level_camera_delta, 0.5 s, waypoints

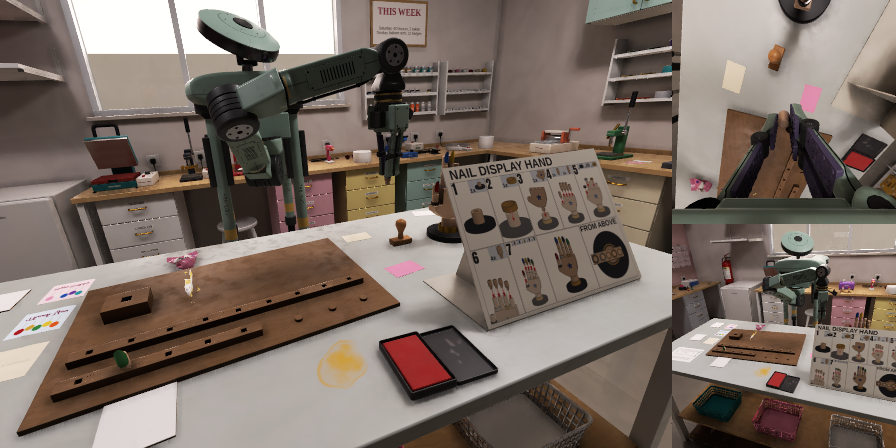R 120 141 779, -1 100 1, 66 1 -76, 15. Base. Camera 378, -2 34 94, 100 6 0

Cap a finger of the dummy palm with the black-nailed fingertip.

R626443639499498499485
